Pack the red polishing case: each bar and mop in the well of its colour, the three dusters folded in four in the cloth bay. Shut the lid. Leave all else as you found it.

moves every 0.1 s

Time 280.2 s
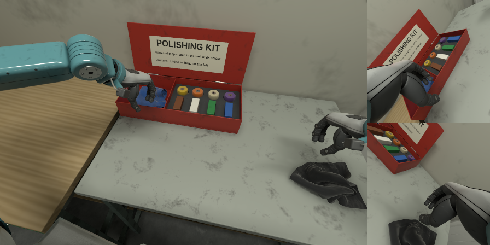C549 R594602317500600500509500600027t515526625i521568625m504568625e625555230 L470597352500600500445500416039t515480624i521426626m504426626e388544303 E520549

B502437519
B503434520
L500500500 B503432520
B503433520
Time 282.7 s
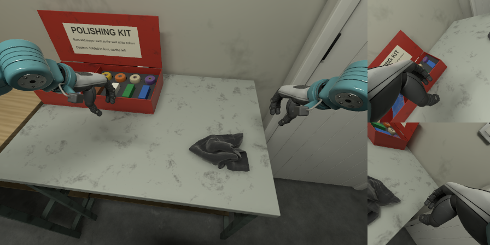C551 R567601339500600500482500598027t515526625i521568625m504568625e623554264 L438596340500600500469500405039t515480624i521426626m504426626e375543269 E505551

hold
hold
hold
hold
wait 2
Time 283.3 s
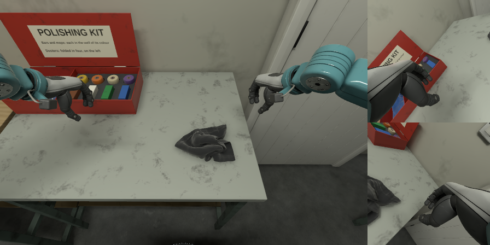C552 R557601345500600500474500596027t515526625i521568625m504568625e620554274 L429596334500600500478500403039t515480624i521426626m504426626e372543259 E500552

hold
R499500500
R497500501 B500500498
R495500502500499500500 B500500495
R493500503500498500500 B500500492
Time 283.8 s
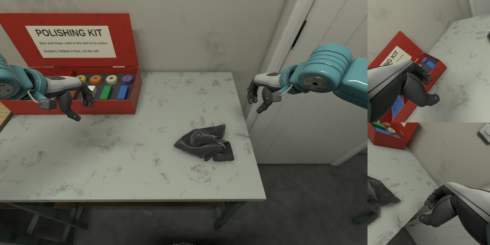C552 R556601345500600500473500596027t515526625i521568625m504568625e619554275 L429596334500600500478500403039t515480624i521426626m504426626e372543259 E500552

R490500504500497500500 B500500490
R488500505500497500500 B500500488
R486500506500497500500 B500500486
R484500506500497500500 B500500485
